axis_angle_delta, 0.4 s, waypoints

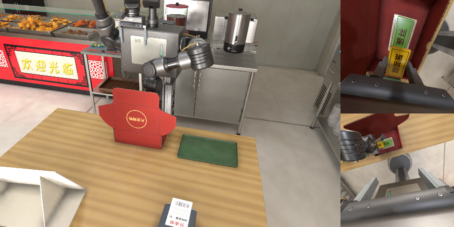R 317 -12 489, 0 0 -100, 0 -100 0, 110. L 423 120 121, 0 0 -100, -100 -5 0, 49. Base. Camera 1421 447 836, -82 -19 -54, -25 97 4

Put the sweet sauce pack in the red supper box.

right position: 0.0 0.1 0.0
left position: 0.2 -5.9 0.0; rotation: -0.92 -0.36 -0.15 0.3; gripper: 3.7
base: 0.0 0.0 0.0
